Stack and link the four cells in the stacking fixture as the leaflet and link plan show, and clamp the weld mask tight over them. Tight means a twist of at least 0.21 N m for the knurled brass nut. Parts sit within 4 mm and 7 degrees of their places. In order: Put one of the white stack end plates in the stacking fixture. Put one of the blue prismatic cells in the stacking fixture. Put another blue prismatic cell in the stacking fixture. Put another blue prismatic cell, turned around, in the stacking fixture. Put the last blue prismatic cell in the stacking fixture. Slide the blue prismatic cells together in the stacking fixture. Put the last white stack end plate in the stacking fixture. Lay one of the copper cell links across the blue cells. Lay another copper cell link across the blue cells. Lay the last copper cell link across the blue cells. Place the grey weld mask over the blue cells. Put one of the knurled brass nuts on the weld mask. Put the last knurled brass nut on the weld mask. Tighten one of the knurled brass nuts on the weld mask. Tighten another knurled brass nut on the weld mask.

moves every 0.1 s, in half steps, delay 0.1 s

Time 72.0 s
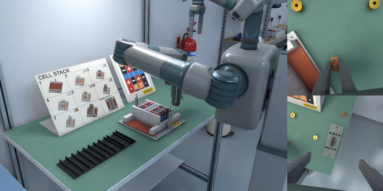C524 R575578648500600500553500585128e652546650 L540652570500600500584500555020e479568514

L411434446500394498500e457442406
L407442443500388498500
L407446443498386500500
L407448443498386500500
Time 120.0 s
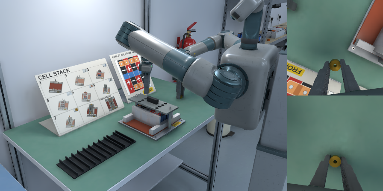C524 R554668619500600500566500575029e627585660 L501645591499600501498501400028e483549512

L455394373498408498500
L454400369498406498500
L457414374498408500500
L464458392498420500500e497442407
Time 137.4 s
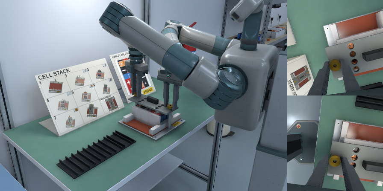C524 R530639523500600500428500570036e538563607 L489639558500600500563500422029e476535482

R500498498500636500500 L502498498500634500500
R502498500500642498500e508468497 L502498498500642500500
R502498500500644498500 L504498498500644500500
R502498502500644500500 L504498498500644500500
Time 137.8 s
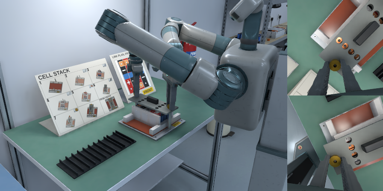C524 R530639523500600500493500600029e539557605 L489639558500600500496500400029e471542480

R502498502500644500500e511464495 L504498496500644500500e481542492
R502498502502644500500 L502498496500644500500
R502498502502644500500 L502498496500644500500
R502498502502644500500e511460491 L502498496498644500500
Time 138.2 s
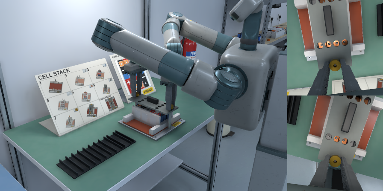C524 R530639523500600500572500569029e541550604 L489639559500600500421500439029e468549479

R502498502500644500500 L502498496498644500500
R502498502500644500500e515454489 L502498496498644500500e488532497
R502498502500644500500 L500498496498644500500
R504498502502644500500 L500498496500644500500
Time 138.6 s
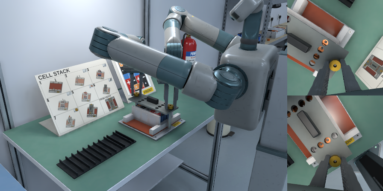C524 R530639523500600499599500489028e543543601 L489639559500600500402500522029e465555479

R504498502502644500500e516452481 L500498496500644500500
R504498502500644498500 L500498496500644500500e492528499
R504498502500644498500 L498498496498644502500
R504498502500644498500e519448472 L498498496500642502500
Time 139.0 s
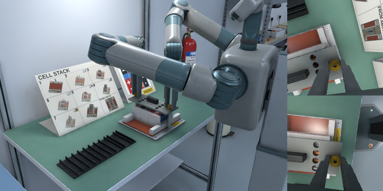C524 R529639523500600499555500417028e546534597 L489639559501600501454500589029e464560478

R504498502502644500500 L498498496500642502500
R504498502502644500500 L498498496500642502500
R504498502502644500500 L498498498500644502500e496524504
R504498502500642498500 L498498498500642502500
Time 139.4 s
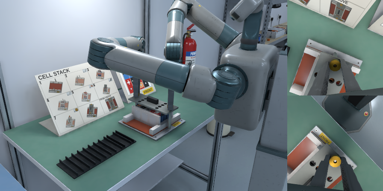C524 R529639523500600499472499404028e549524591 L489639558501600500538500592029e463564478

R504498500500640498500e525442446 L498498498500640502500
R504498500500638498500 L500498498500638502500
R504498500502636498500 L500498498500636502500
R502498500502608500500 L500498498500608502500e498514502
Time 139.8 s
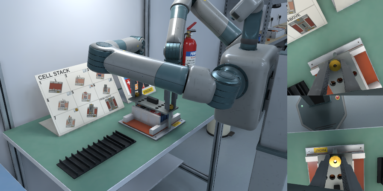C524 R530639523500600499405500468028e554514580 L489639558500600500598500522029e462568478

R502498502502562500500 L500498500500562502500
hold
hold
hold
